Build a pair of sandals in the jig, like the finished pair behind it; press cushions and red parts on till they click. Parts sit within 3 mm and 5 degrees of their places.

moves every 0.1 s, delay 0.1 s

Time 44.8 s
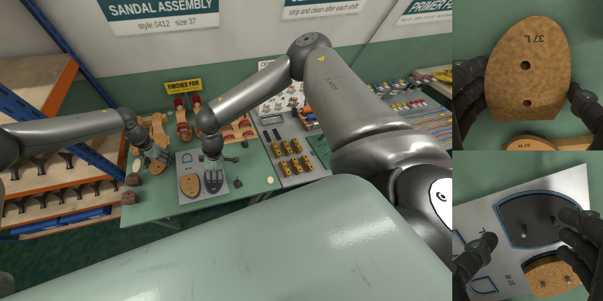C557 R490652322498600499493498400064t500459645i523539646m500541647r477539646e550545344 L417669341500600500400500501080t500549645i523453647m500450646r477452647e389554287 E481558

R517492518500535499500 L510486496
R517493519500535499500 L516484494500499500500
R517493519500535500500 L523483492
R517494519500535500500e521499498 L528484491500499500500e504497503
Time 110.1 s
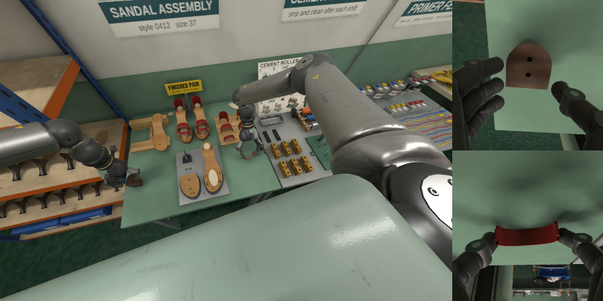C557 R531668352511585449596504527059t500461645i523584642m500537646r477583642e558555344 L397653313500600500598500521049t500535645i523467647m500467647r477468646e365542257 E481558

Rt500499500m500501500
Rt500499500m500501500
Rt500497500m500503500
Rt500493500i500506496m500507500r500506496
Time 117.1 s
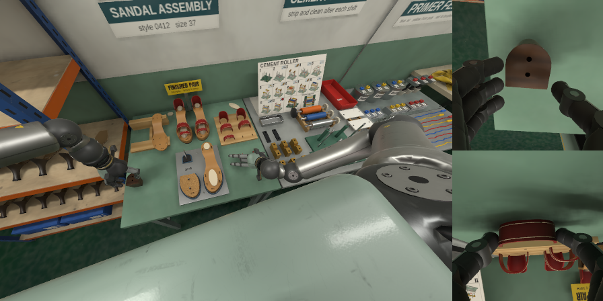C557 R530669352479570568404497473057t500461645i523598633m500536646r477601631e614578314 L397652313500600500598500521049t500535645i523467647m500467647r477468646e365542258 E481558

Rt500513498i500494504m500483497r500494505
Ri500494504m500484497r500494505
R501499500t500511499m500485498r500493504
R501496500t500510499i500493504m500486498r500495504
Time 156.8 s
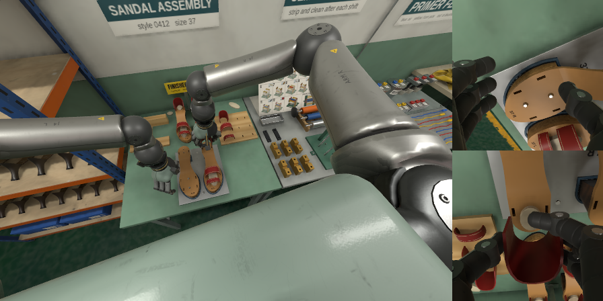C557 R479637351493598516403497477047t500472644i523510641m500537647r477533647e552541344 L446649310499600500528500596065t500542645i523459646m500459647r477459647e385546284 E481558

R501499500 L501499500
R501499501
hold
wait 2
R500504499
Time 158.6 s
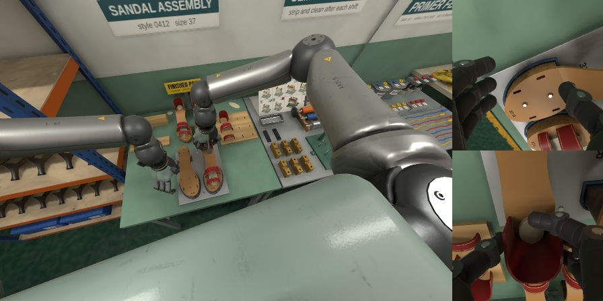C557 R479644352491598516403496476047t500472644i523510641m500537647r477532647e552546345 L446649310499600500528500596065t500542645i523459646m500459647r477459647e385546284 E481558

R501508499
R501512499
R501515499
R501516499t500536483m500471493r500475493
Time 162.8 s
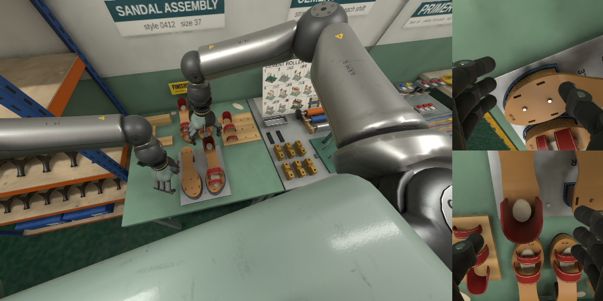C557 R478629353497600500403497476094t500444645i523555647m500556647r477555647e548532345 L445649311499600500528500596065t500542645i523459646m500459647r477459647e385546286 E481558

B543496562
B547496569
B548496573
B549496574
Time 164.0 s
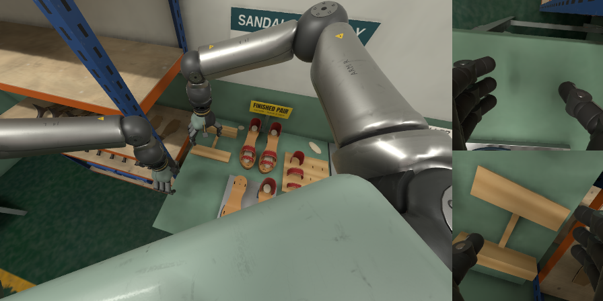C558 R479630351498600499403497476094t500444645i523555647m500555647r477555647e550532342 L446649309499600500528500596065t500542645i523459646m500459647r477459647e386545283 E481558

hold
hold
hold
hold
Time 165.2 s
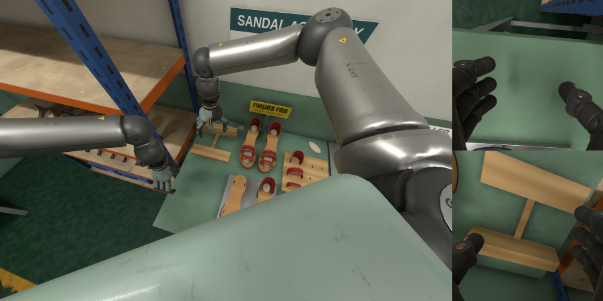C557 R486633365497600499401497490094t500444645i523555647m500555647r477555647e554535344 L446649310499600500528500596065t500542645i523459646m500459647r477459647e385546284 E481558

R528515542501514500500
R528517541500513500500e498512501
R527520540500513500500
R525524538501512500500
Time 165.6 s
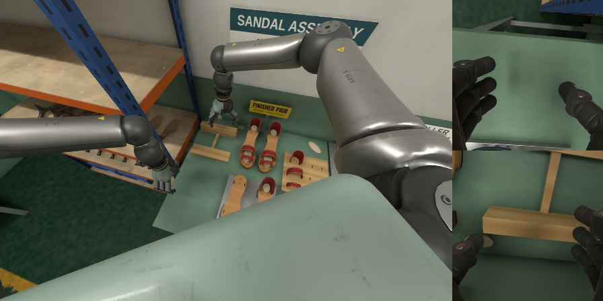C557 R498640384497600499401497510094t500444645i523555647m500555647r477555647e557540344 L446649310499600500528500596065t500542645i523459646m500459647r477459647e385546284 E481558

R523529534501511499500
R519532528501509500500
R512530518501506500500
R507524508501503500500
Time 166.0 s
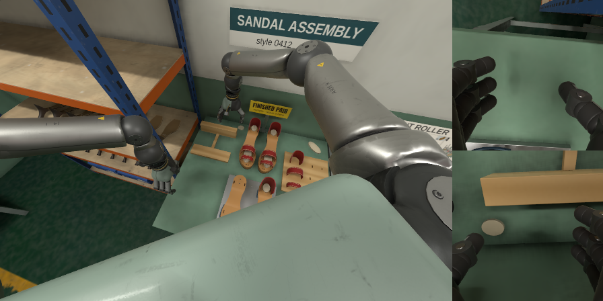C557 R508652399497600500404498526094t500444645i523555647m500555647r477555647e551550344 L446649310499600500528500596065t500542645i523459646m500459647r477459647e385546284 E481558

R502512501
hold
hold
hold
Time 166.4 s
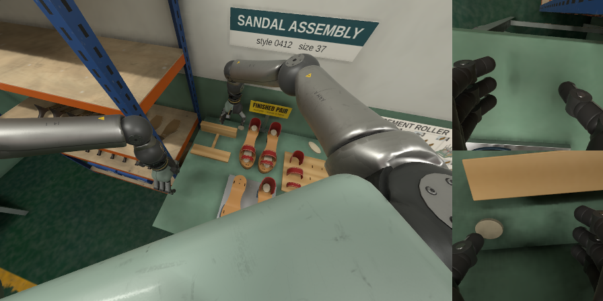C557 R510659401497600500404497529094t500444645i523555647m500555647r477555647e549555344 L446649310499600500528500596065t500542645i523459646m500459647r477459647e385546284 E481558

hold
hold
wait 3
R506504498t500496500i500504500m500503500r500503500
R511509498
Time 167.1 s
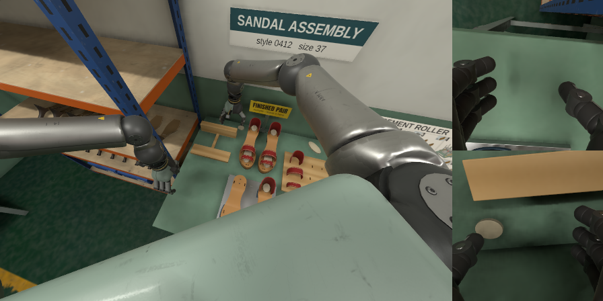C557 R510659402497600500404497529094t500444645i523555647m500555647r477555647e549555344 L446649310499600500528500596065t500542645i523459646m500459647r477459647e385546284 E481558

R514511498500501500500r500503500
R513511498
R511511498
R509511498
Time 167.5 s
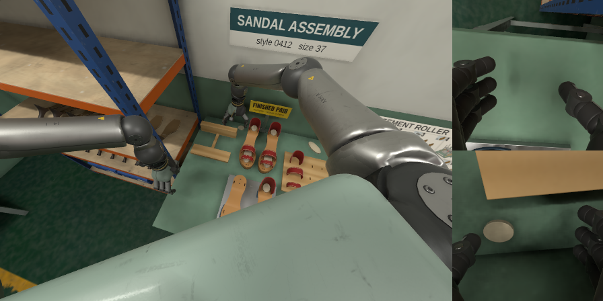C557 R514664401497600500405497530100t500440645i523558647m500558647r477558647e552558344 L446649310499600500528500596065t500542645i523459646m500459647r477459647e385546284 E481558

R505511498
R502509498
R500505498
R501503498501500500500
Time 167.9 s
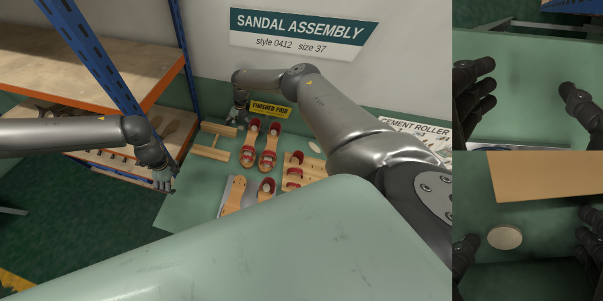C557 R517668402497600500405497530100t500440645i523558647m500558647r477558647e552561343 L446649310499600500528500596065t500542645i523459646m500459647r477459647e385546284 E481558

hold
hold
R501502498t500505500i500499500m500499500r500498500
R501501499t500508500i500495500m500495500r500495500
Rt500512500i500491500m500492500r500491500
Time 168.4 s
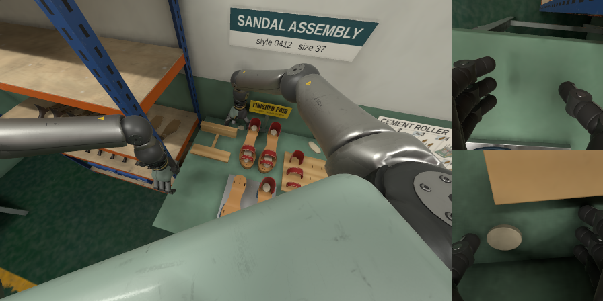C557 R517669402498600501405498530101t500439645i523559647m500558647r477558647e552561343 L446649310499600500528500596065t500542645i523459646m500459647r477459647e385546284 E481558

Rt500513501i500488500m500489500r500489500
Ri500488500m500488500r500489500
Ri500488500m500488500r500489500
Rt500508500i500488500m500488500r500488500
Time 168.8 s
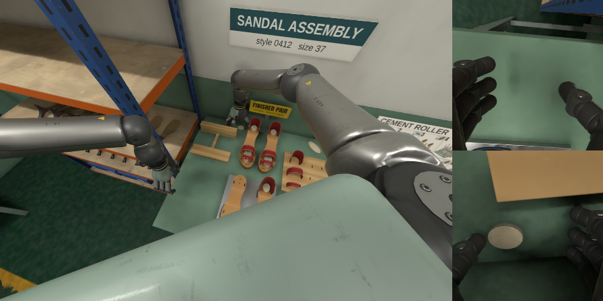C557 R517668402498600501405498530083t500447645i523548646m500548647r477547647e552561344 L446649310499600500528500596065t500542645i523459646m500459647r477459647e385546284 E481558

Rt500509500i500488500m500488500r500488500
Rt500510500i500489500m500490500r500495500
Rt500511500i500495500m500495500r500495500
Rt500511500i500495500m500495500r500496500
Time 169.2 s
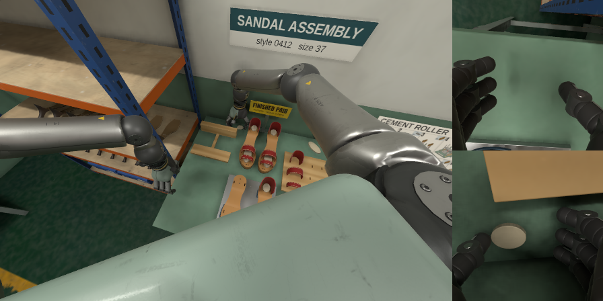C557 R517668402498600501405497530065t500452645i523536646m500535647r477535647e552561343 L446649310499600500528500596065t500542645i523459646m500459647r477459647e385546284 E481558

Rt500512500m500497500
Rt500507500i500496500m500496500r500497500
R500502498t500523496i500488498m500487498r500488498
Rt500536488i500480495m500480495r500480495
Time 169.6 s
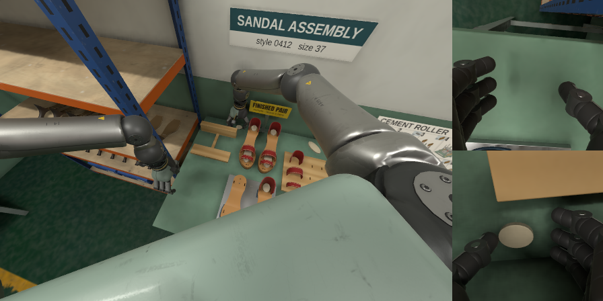C557 R517668402498600501405498530054t500460645i523532646m500532647r477531647e552561344 L446649310499600500528500596065t500542645i523459646m500459647r477459647e385546284 E481558

Rt500537487i500481495m500482495
Rt500494503i500508502m500508502r500509502
Rt500484506m500508502
Rt500478507m500509502
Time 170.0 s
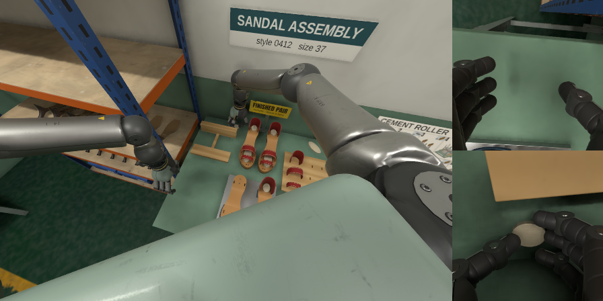C557 R517668402498600501405497530024t500484639i523516643m500526646r477516643e552561343 L446649310499600500528500596065t500542645i523459646m500459647r477459647e385546284 E481558

Rt500478505m500504500
Rt500483503m500500499r500502500
hold
hold
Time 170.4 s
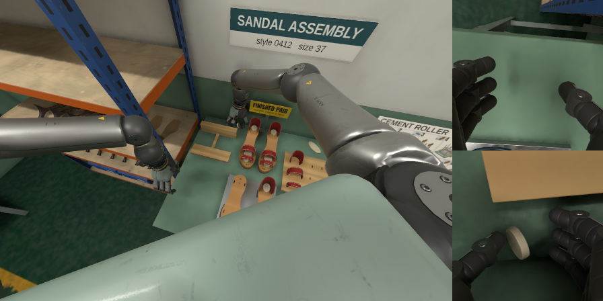C557 R516668402497600501405497530048t500467645i523530647m500532647r477531647e552561344 L446649310499600500528500596065t500542645i523459646m500459647r477459647e385546284 E481558

hold
Rt500494500
Rt500496500
Rt500499499i500498500m500498500r500497500
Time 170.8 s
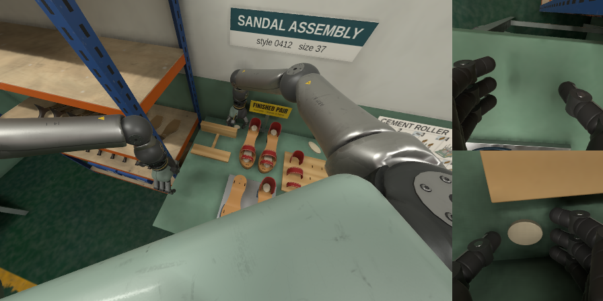C557 R516668402498600501404498530052t500462646i523531647m500531646r477531647e552561344 L446649310499600500528500596065t500542645i523459646m500459647r477459647e385546284 E481558

Rt500505499i500495500m500495500r500495500
R502502497t500510500m500492501r500495500
Rt500512500i500495500m500495500r500494500
Rt500512500i500495500m500495500r500495500
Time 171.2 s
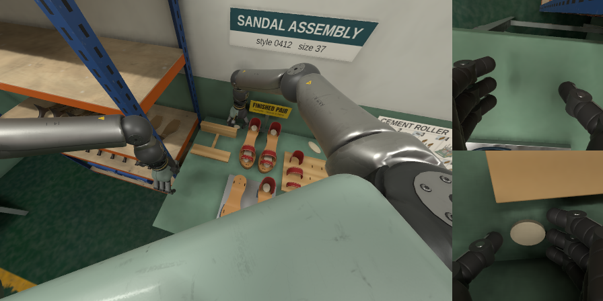C557 R517668402498600501405498530043t500465645i523527647m500526647r477526647e552561344 L446649310499600500528500596065t500542645i523459646m500459647r477459647e385546284 E481558

Rt500506500i500495500m500496500r500495500
Rt500506500
Rt500502499i500499500m500499500r500499500
Rt500504499
Rt500505499i500499500m500498500r500499500
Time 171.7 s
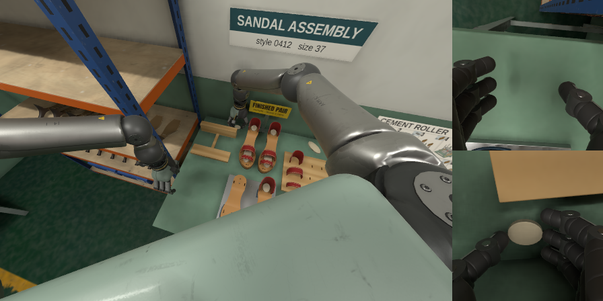C557 R517668402498600501405498530035t500471645i523522647m500523647r477521647e552561344 L446649310499600500528500596065t500542645i523459646m500459647r477459647e385546284 E481558

Rm500498499
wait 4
R499500498
R499498498
R497494498
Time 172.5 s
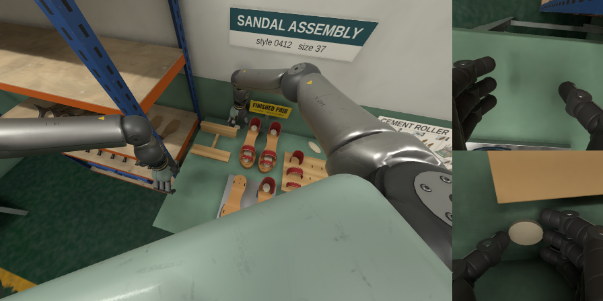C557 R517668402498600501405498530033t500473645i523521647m500524647r477520647e552561343 L446649310499600500528500596065t500542645i523459646m500459647r477459647e385546284 E481558

R494489499
R491484499m500496499
R489480499
R489477498e491486502
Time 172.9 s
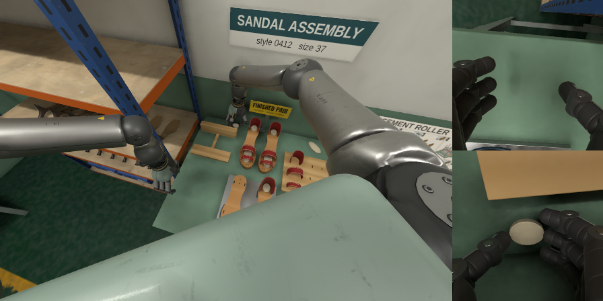C557 R514663402497600501405497530033t500473645i523521647m500524647r477520647e552558344 L446649310499600500528500596065t500542645i523459646m500459647r477459647e385546284 E481558

R491476496500499500500
R495477491500496500500
R500479483499492500500
R501480470500485500500
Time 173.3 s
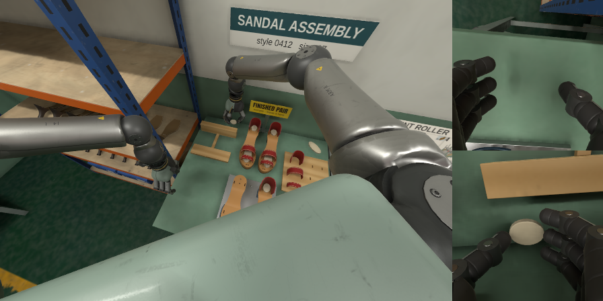C557 R511654399497600501403497526033t500473645i523521647m500524647r477520647e554551344 L446649310499600500528500596065t500542645i523459646m500459647r477459647e385545284 E481558

R502481458500479500500
R503483452500476499500
R502484451500475499500e524481496
R500486450499474500500e518484496
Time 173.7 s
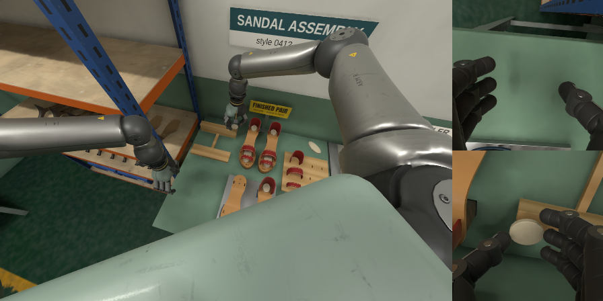C557 R511646382498600501400498494033t500473645i523521647m500524647r477520647e567542344 L446649310499600500528500596065t500542645i523459646m500459647r477459647e385545284 E481558

R501488449499474500500e515488496
R501490448499473500500e513490496
R502491448499473500500e510491496
R502491449499474500500e508491496
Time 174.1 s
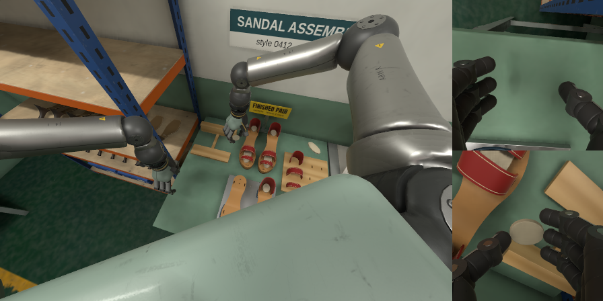C557 R512642360498600500410498456033t500473645i523521647m500524647r477520647e576536341 L446650310499600500528500596065t500542645i523459646m500459647r477459647e385546284 E481558

R501491449500474500500
R501493449500474500500
R501493448499473500500
R501495448499473500500
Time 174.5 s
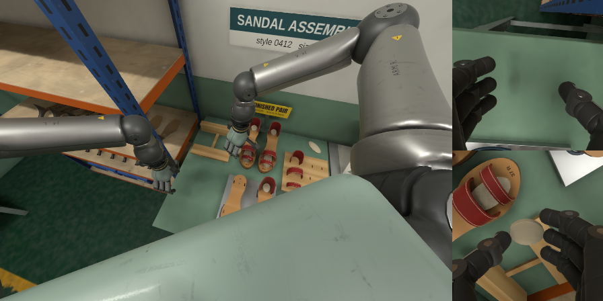C557 R513638338498600500435498424033t500473645i523521647m500524647r477520647e579532340 L446649310499600500528500596065t500542645i523459646m500459647r477459647e385545284 E481558

R501496448500473500500e489495502
R501499450500475500500e483496503
R501501455499477500500
R501506465499482500500
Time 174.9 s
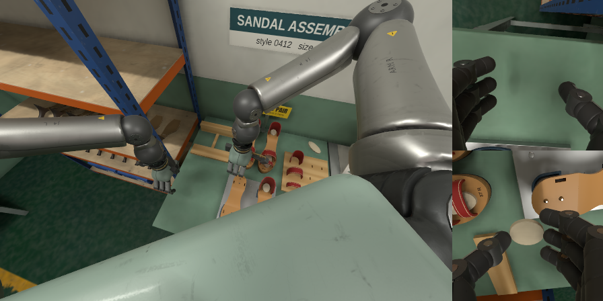C557 R514637317498600499469499405033t500473645i523521647m500524647r477520647e576530341 L446649310499600500528500596065t500542645i523459646m500459647r477459647e385545284 E481558

R501508477500488500500
R501505488
hold
R500499499500500500500
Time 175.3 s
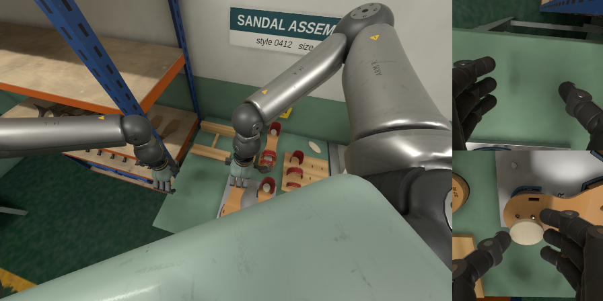C557 R514640308498600499483498401033t500473645i523521647m500524647r477520647e570533342 L446649310499600500528500596065t500542645i523459646m500459647r477459647e385545284 E481558

hold
R500501499499499500500
R502505500498498499500
R504509500498497498500
R503510499499496498500
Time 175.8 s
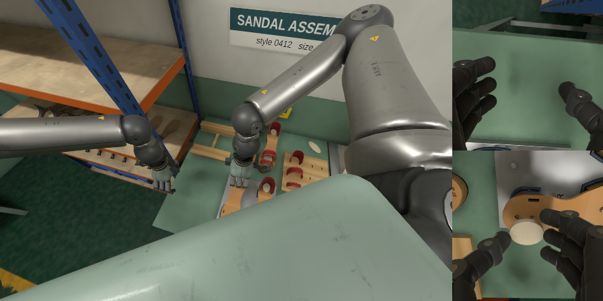C557 R514641309499600497485497401033t500473645i523521647m500524647r477520647e570533342 L446649310499600500528500596065t500542645i523459646m500459647r477459647e385545284 E481558

R502510499499497499500
R501507499
R501505499
R500504499
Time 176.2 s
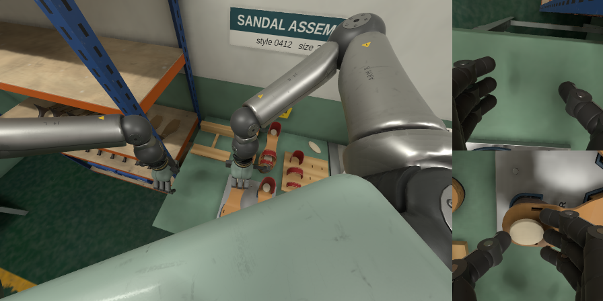C557 R515645309501600495489495401033t500473645i523521647m500524647r477520647e570536343 L446649310499600500528500596065t500542645i523459646m500459647r477459647e385545284 E481558

R500503499
R500502499
R500502499
Rt500503499m500498500r500499499
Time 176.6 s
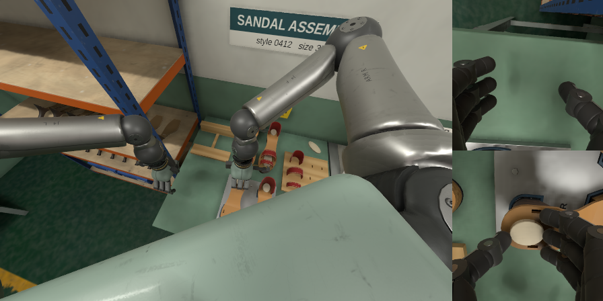C557 R515646309501600495489495401032t500474645i523521647m500523646r477520647e570538343 L446649310499600500528500596065t500542645i523459646m500459647r477459647e385545284 E481558

hold
hold
Rt500502500
Rt500501500m500499500
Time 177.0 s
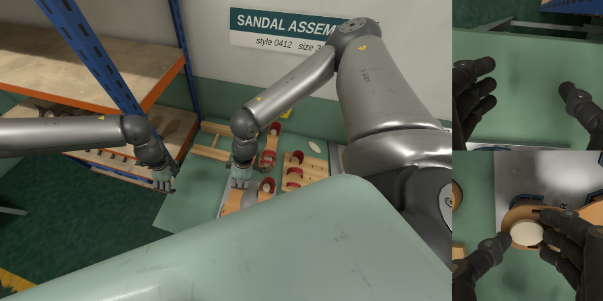C557 R515647309501600495489495401031t500474645i523521647m500524646r477519646e570538343 L446649310499600500528500596065t500542645i523459646m500459647r477459647e385545284 E481558

Rt500499500m500500499r500501501
Rt500499500i500501500m500501500r500502501
Rt500498500i500502500m500501500
R501498500m500502500r500502500
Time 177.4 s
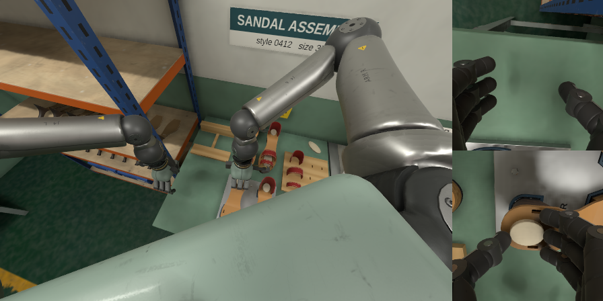C557 R515647309501600495489495401033t500473645i523521647m500524646r477520646e570538343 L446649310499600500528500596065t500542645i523459646m500459647r477459647e385545284 E481558

R501493504501500500500t500496500i500504500m500504500r500504500
R502488509502500500500t500493500i500509500m500508500r500510500
R504491515503500501500i500509500r500510500
R505497518503500501500t500496500m500504500e513493497
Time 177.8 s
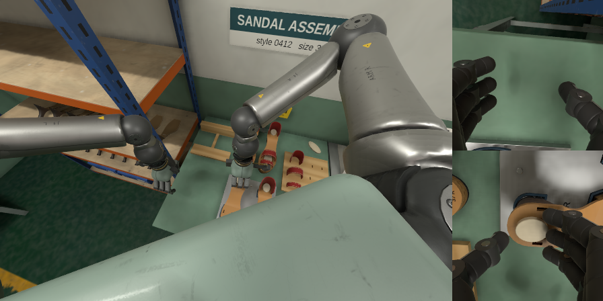C557 R515644311501600497489497401040t500470645i523525647m500528646r477524647e571536342 L446649310499600500528500596065t500542645i523459646m500459647r477459647e385545284 E481558

R504503512
R502507504501500500500
R500510499
R500511499
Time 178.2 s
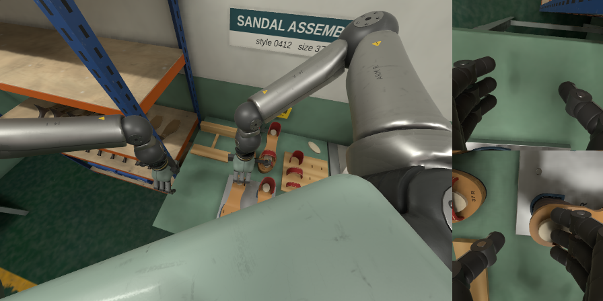C557 R517646316500600499489499401047t500466645i523532647m500532646r477532647e574536342 L446649310499600500528500596065t500542645i523459646m500459647r477459647e385546284 E481558

R500515499m500501502
R501518500
R501517502m500503506
R501515503
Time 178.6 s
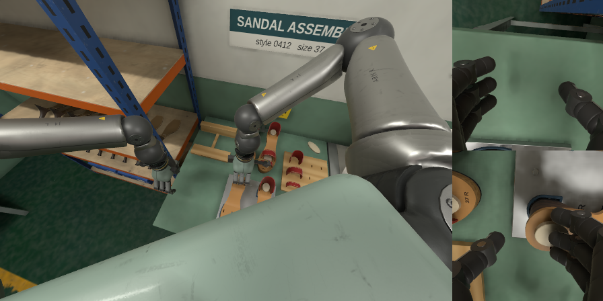C557 R516648316499600497489497401044t500466645i523532647m500529641r477531646e575538343 L446649311499600500528500596065t500542645i523459646m500459647r477459647e385546286 E481558

R501508503m500506509r500502501
R501500503504501499500m500507510r500503501
R501495502m500507508
R502492500m500506506r500501500
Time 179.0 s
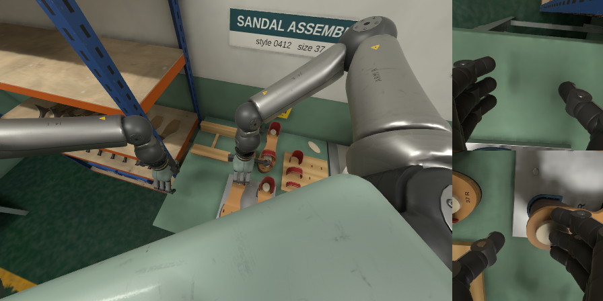C557 R517646317499600497489497401046t500466645i523532647m500531646r477532647e575537342 L446649311499600500528500596065t500542645i523459646m500459647r477459647e385546285 E481558

R509490502503503500500m500505503
R518488506502505500500m500500499r500499500
R531491511501508500500m500496497
R541495516500511500500m500496496e555507479
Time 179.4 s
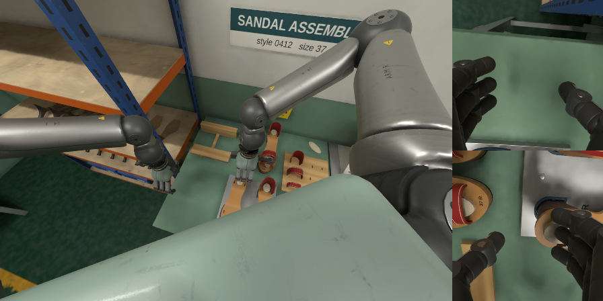C557 R521642318500600499485499401052t500466645i523532647m500536651r477533647e581534340 L446649310499600500528500596065t500542645i523459646m500459647r477459647e386546284 E481558

R548498519500512500500e563512471
R548501519500512500500e555510468
R549502519500513500500e551508464
R547502519500513500500
